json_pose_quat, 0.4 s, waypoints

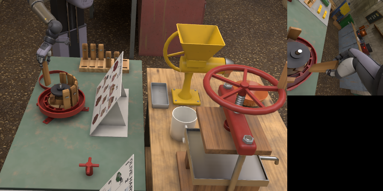R 488 -584 259, -8 -4 -100, 23 -97 2, 18, tips 12 17 105, 12 60 106, 5 37 58, -8 35 51. Base. Camera 1844 -1363 1225, -52 61 -60, 73 68 6
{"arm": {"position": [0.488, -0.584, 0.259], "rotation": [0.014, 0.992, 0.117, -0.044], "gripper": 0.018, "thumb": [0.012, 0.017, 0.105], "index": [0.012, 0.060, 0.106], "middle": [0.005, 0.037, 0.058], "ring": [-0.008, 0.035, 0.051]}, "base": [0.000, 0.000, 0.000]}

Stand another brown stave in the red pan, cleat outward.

{"arm": {"position": [0.489, -0.584, 0.233], "rotation": [0.009, 0.992, 0.122, -0.043], "gripper": 0.003, "thumb": [0.013, 0.023, 0.104], "index": [0.014, 0.055, 0.105]}, "base": [0.000, 0.000, -0.001]}
